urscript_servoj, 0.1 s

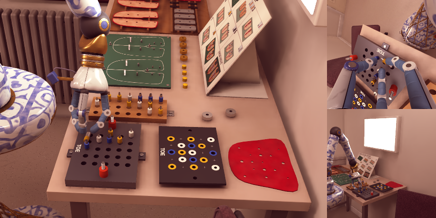R joints -17 16 -9 139 -42 43 -39, 339 -79 63, -6 -50 -86, 10 86 -51, 23, tips 0 -20 146, 16 10 147, -16 11 147. Torso joints 532. Base. Camera 513 -882 702, 1 81 -58, 100 1 4
servoj([-0.3003, 0.2776, -0.1533, 2.4232, -0.7287, 0.7426, -0.6824])
rq_move(214)
set_thumb([0.000, -0.020, 0.146])
set_index([0.016, 0.010, 0.147])
set_middle([-0.016, 0.011, 0.147])
set_torso([0.532])
set_base([0.000, 0.000, 0.0000])

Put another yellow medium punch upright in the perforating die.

servoj([-0.2995, 0.2879, -0.1566, 2.4287, -0.7370, 0.7261, -0.6716])
rq_move(213)
set_index([0.017, 0.010, 0.146])
set_middle([-0.017, 0.011, 0.146])
set_base([0.000, 0.000, 0.0001])
